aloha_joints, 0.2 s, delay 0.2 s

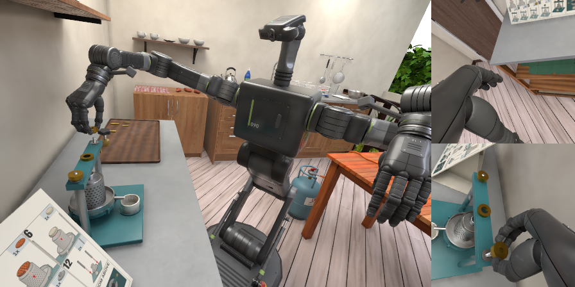R joints 122 60 -112 84 104 -59 0, 564 -353 263, -2 0 -100, 93 37 -2, 22, tips 15 28 124, 24 65 125, 6 65 125, -10 43 56, -22 42 51. L joints 97 93 -62 131 89 -85 38, 344 367 294, 0 0 -100, -100 1 0, 96, tips 15 12 123, 21 -106 124, 4 -106 125, -13 -107 122, -28 -104 102. Torso joints 272. Base. Camera 835 276 535, -76 -50 -42, -59 80 13
[1.701, 1.629, -1.077, 2.282, 1.546, -1.489, 0.655, 1.00, 0.015, 0.012, 0.123, 0.021, -0.106, 0.124, 0.004, -0.106, 0.125, -0.013, -0.107, 0.122, -0.028, -0.104, 0.102, 2.131, 1.049, -1.955, 1.462, 1.810, -1.025, -0.001, 0.23, 0.015, 0.028, 0.124, 0.024, 0.065, 0.125, 0.006, 0.065, 0.125, -0.010, 0.043, 0.056, -0.022, 0.042, 0.051, 0.272, 0.000, 0.000, 0.000]

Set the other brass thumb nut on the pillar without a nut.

[1.700, 1.629, -1.078, 2.282, 1.546, -1.488, 0.655, 1.00, 0.015, 0.012, 0.123, 0.021, -0.106, 0.124, 0.004, -0.106, 0.125, -0.013, -0.107, 0.122, -0.028, -0.104, 0.102, 2.114, 1.054, -1.955, 1.473, 1.798, -1.001, -0.003, 0.07, 0.015, 0.041, 0.120, 0.023, 0.059, 0.123, 0.006, 0.057, 0.122, -0.010, 0.043, 0.056, -0.021, 0.042, 0.051, 0.272, 0.000, 0.000, 0.000]
